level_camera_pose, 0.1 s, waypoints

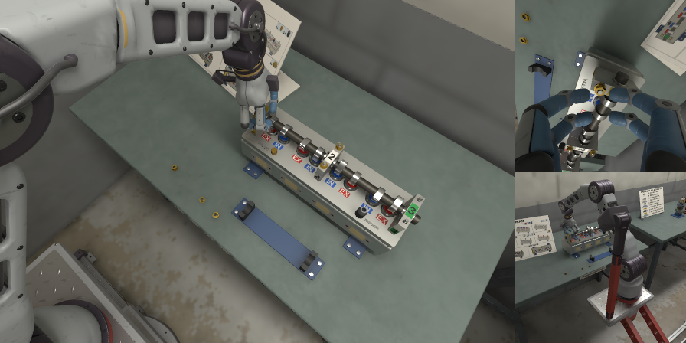R 7 576 411, 19 98 -6, 28 0 96, 24, tips 18 -20 131, 18 20 131, -18 20 130, -18 -19 131. Base. Camera 1639, -1 91 42, 100 1 0
R502644353519598494528500596024t500500500i500500500m500500500r500500500 B500500500

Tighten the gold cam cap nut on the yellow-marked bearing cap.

R502644356518598508461500592024t500501500
